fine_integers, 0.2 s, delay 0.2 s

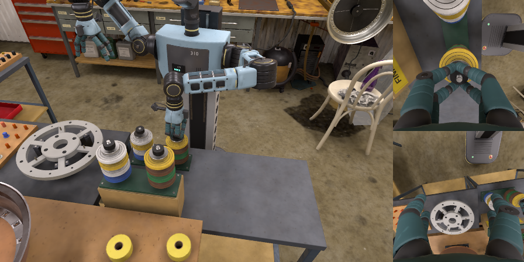R 329 -315 1168, 0 0 -100, 0 100 0, 112, tips 19 -66 131, 19 66 131, -19 66 131, -19 -66 131. L 453 65 948, 0 0 -100, -100 -1 0, 0, tips 21 1 127, 19 -9 129, -19 -6 129, -19 10 129. Base. Camera 1119 346 1610, -71 -21 -67, -29 96 1
32934,-31480,116761,6,-31395,-19,11170,1858,-6585,13116,1857,6571,13121,-1857,6570,13121,-1857,-6569,13122,45272,6513,94772,22258,-22125,-39,0,2133,136,12651,1857,-904,12947,-1857,-555,12857,-1857,999,12943,0,0,0

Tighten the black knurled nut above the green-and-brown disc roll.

32944,-31510,116757,5,-31394,-14,11170,1858,-6583,13117,1857,6567,13123,-1857,6567,13123,-1857,-6567,13123,45303,6441,94893,21930,-22563,-79,2767,1957,2363,13111,1857,-2278,13141,-1857,-2259,13130,-1857,2135,13150,-13,-20,1
